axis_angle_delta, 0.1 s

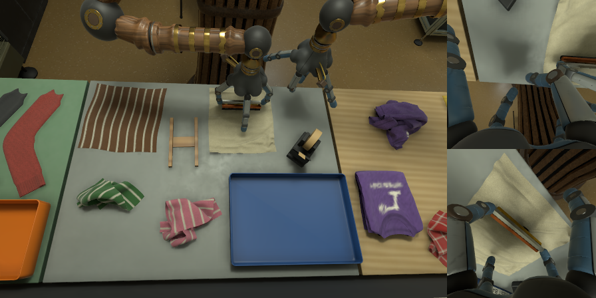R 384 2 37, 0 1 -100, -2 100 1, 144, tips 0 -83 179, 116 0 176, 0 81 179, -116 0 176. L 348 194 105, 0 0 -100, 76 -65 0, 32, tips 0 26 179, 146 0 157, 0 -26 179, -146 0 157. Base. Camera 890 -125 800, -37 7 -93, 1 100 7

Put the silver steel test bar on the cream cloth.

right position: -0.1 -0.1 -0.4; rotation: -0.17 0.12 -0.98 0.3; gripper: 13.0; thumb: 0.0 1.4 0.0; index: 0.0 0.0 0.0; middle: 0.0 -2.0 -0.1; ring: -0.1 0.0 0.0
left position: 0.0 0.0 0.0; gripper: 3.2; thumb: 0.0 0.0 0.0; index: 0.0 0.0 0.0; middle: 0.0 0.0 0.0; ring: 0.0 0.0 0.0
base: 0.0 0.0 0.0
